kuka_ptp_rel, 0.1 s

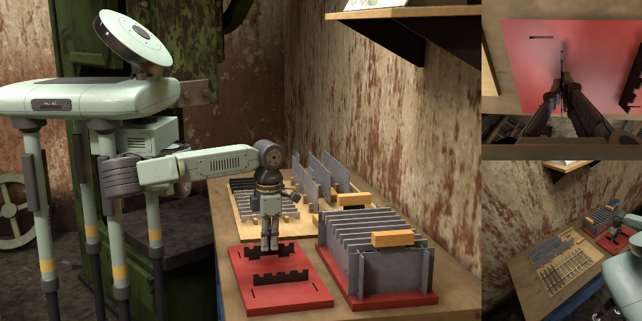R joints 93 106 -76 126 -69 91 14, 555 -162 62, 0 0 -100, 37 -93 0, 2. Torso joints 612. Base. Camera 775 -1408 630, -22 94 -26, 98 22 -3

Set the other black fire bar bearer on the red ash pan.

PTP_REL {A1 0.01, A2 -0.12, A3 -0.23, A4 0.12, A5 -0.23, A6 -0.15, A7 0.04}
GRIP(0.0)
